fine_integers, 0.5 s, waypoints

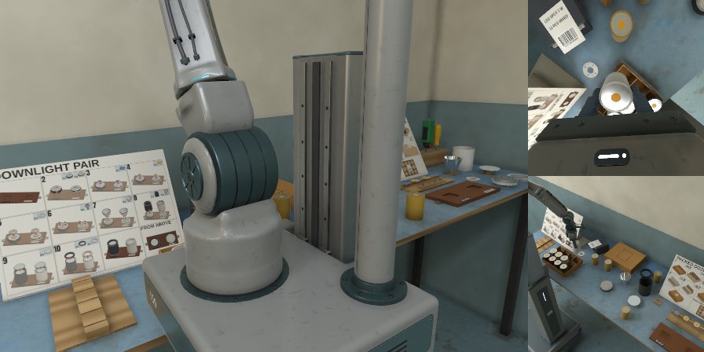R -137 -385 188, -7 -7 -100, -71 70 0, 54. Base. Camera 288 453 469, -51 -81 -27, -84 54 -3
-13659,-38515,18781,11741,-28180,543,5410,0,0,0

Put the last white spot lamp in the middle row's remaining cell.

-14421,-30460,17068,11743,-28202,481,4414,-2,1,-4
